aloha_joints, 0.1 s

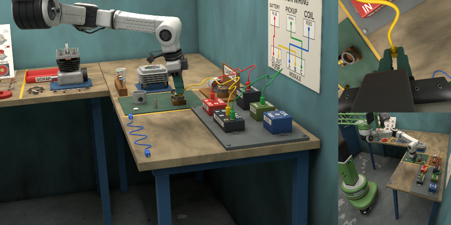R joints -60 80 98 94 -71 -76 -9, 833 103 111, 18 6 -98, -45 -88 -13, 14. Torso joints 458. Base. Camera 144 -1731 631, 32 90 -30, 94 -34 -5
[-1.051, 1.401, 1.715, 1.639, -1.237, -1.330, -0.161, 0.14, 0.458, 0.000, 0.000, 0.000]

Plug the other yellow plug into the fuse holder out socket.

[-1.102, 1.351, 1.685, 1.701, -1.142, -1.219, -0.249, 0.00, 0.458, 0.000, 0.000, 0.000]
